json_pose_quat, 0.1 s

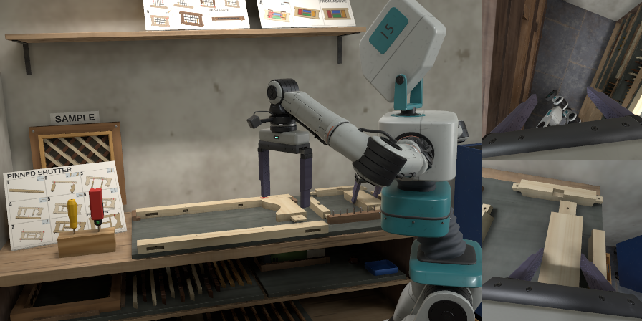R 272 -556 42, 26 -39 -88, -83 -56 0, 88. L 330 420 306, 0 0 -100, 88 -47 0, 128. Base. Camera -14 1515 620, 38 -91 -19, -92 -38 -4
{"right": {"position": [0.272, -0.556, 0.042], "rotation": [0.115, 0.858, -0.453, 0.213], "gripper": 0.088}, "left": {"position": [0.330, 0.420, 0.306], "rotation": [0.002, 0.858, 0.513, 0.001], "gripper": 0.128}, "base": [0.000, 0.000, 0.000]}

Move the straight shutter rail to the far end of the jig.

{"right": {"rotation": [0.115, 0.858, -0.452, 0.214], "gripper": 0.078}}
